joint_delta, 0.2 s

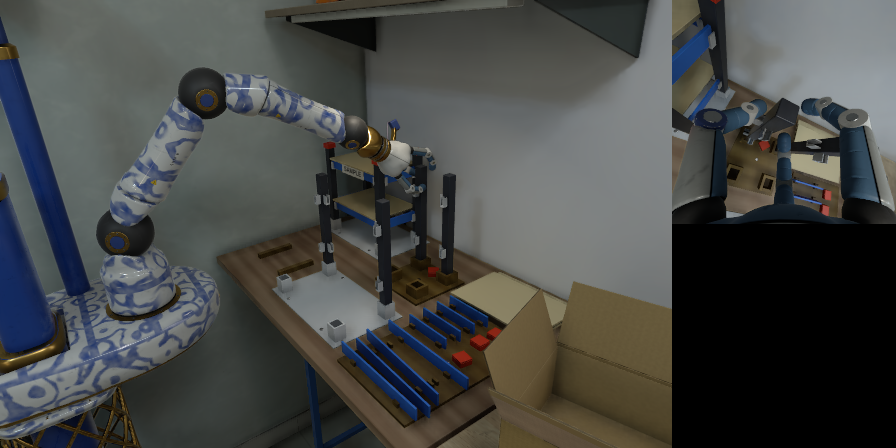R joints 28 32 17 87 34 10 41, 753 -141 270, 82 0 -58, 0 -100 0, 46, tips 0 -31 147, 27 15 147, -27 16 147. Torso joints 576. Base. Camera -27 -1020 649, 47 79 -40, 84 -53 -7

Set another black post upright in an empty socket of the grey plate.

R501500501500500499499479t500512500i489494500m510494500 B500500500
